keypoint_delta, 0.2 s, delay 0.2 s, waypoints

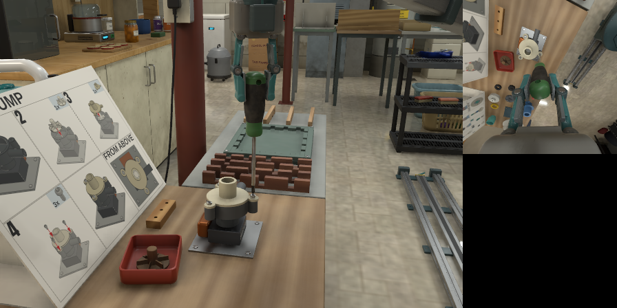R 36 141 659, 0 100 0, 98 0 19, 32. Base. Camera 407, 0 35 94, 100 0 0

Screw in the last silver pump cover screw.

R500507500533501501467501499 B500499500
